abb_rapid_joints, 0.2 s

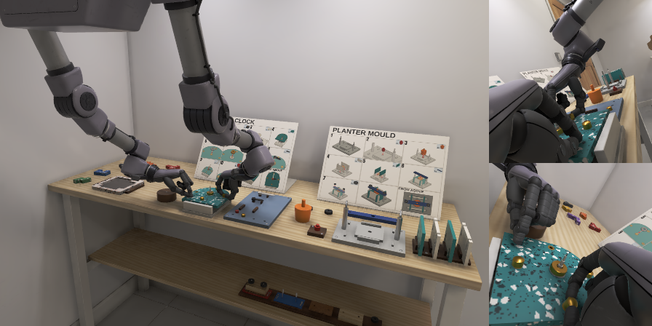R joints 13 2 58 55 -63 -80, 443 -134 40, -4 25 -97, 51 84 19, 0, tips 15 37 106, 22 59 109, 5 45 63, -12 43 55, -28 40 51. L joints 13 -4 42 84 -66 -106, 381 -19 50, 1 -65 -76, -43 68 -59, 0, tips 15 -51 120, 21 -58 127, 5 -44 74, -11 -40 66, -27 -38 59. Torso joints 790. Base. Camera -583 -650 511, 88 38 -28, 40 -92 2
T_ROB_R: MoveAbsJ [12.8,1.8,57.9,54.7,-62.5,-79.9], vmax, fine, tool0;
T_ROB_R: g_MoveTo 0.0;
T_ROB_R: Set_thumb [15.3,37.3,106.3];
T_ROB_R: Set_index [22.0,58.8,108.8];
T_ROB_R: Set_middle [5.0,44.5,63.0];
T_ROB_R: Set_ring [-11.8,42.9,55.5];
T_ROB_R: Set_little [-27.8,40.3,51.2];
T_ROB_L: MoveAbsJ [13.2,-4.1,41.5,84.2,-65.7,-106.1], vmax, fine, tool0;
T_ROB_L: g_MoveTo 0.0;
T_ROB_L: Set_thumb [15.2,-51.0,120.4];
T_ROB_L: Set_index [21.4,-58.4,127.0];
T_ROB_L: Set_middle [5.0,-43.6,74.1];
T_ROB_L: Set_ring [-11.3,-40.3,66.0];
T_ROB_L: Set_little [-27.0,-37.6,59.3];
Set_torso [790.2];
Set_base [0.0,0.0,0.0];

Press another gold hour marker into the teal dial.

T_ROB_R: MoveAbsJ [11.3,1.9,58.7,55.9,-60.8,-82.4], vmax, fine, tool0;
T_ROB_R: Set_thumb [18.3,49.3,102.3];
T_ROB_R: Set_index [21.0,42.3,98.3];
T_ROB_R: Set_middle [5.0,44.5,63.5];
T_ROB_R: Set_ring [-11.8,42.9,55.4];
T_ROB_R: Set_little [-27.6,40.4,51.1];
T_ROB_L: MoveAbsJ [13.1,-4.1,41.0,84.1,-65.5,-106.4], vmax, fine, tool0;
T_ROB_L: Set_thumb [16.2,-53.4,117.8];
T_ROB_L: Set_index [19.9,-37.3,117.9];
T_ROB_L: Set_middle [5.0,-43.6,71.6];
T_ROB_L: Set_ring [-11.3,-40.3,63.6];
T_ROB_L: Set_little [-27.0,-37.6,57.3];
Set_base [0.1,0.0,0.0];
